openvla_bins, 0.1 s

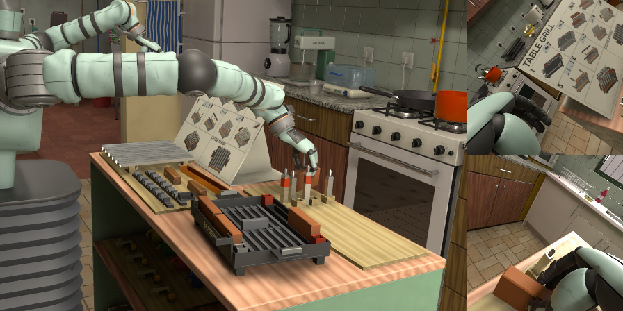R 177 42 1349, 12 90 41, 67 23 -70, 14, tips 12 25 104, 19 50 106, 4 52 105. L -265 -276 1789, -4 96 26, -100 -4 -3, 40, tips 13 -13 104, 18 -65 105, 3 -66 105. Base. Camera 1340, 4 -96 -27

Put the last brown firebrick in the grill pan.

129 116 124 128 127 128 0 128 128 128 128 128 128 128 128 128 128 128 128 128 128 128 126 128 128 128 128 128 128 128 128 128 128 128 128
